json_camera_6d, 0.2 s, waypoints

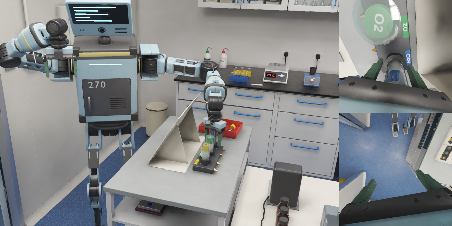R -486 -176 1577, -1 93 36, 99 -4 14, 110. L 223 146 1788, -2 93 37, -74 -26 62, 66. Base. Camera 840, 1 -93 -36
{"right": {"position": [-0.486, -0.176, 1.577], "rotation": [-0.149, -0.359, 0.921, 0.989, -0.044, 0.143], "gripper": 0.110}, "left": {"position": [0.223, 0.146, 1.788], "rotation": [-0.671, 0.261, -0.694, -0.742, -0.255, 0.620], "gripper": 0.066}, "base": [0.000, 0.000, 0.000]}

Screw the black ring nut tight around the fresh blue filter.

{"right": {"position": [-0.486, -0.176, 1.577], "rotation": [-0.147, -0.358, 0.922, 0.989, -0.041, 0.142], "gripper": 0.110}, "left": {"position": [0.224, 0.146, 1.788], "rotation": [-0.244, 0.355, -0.902, -0.970, -0.100, 0.223], "gripper": 0.066}, "base": [0.000, 0.000, 0.000]}
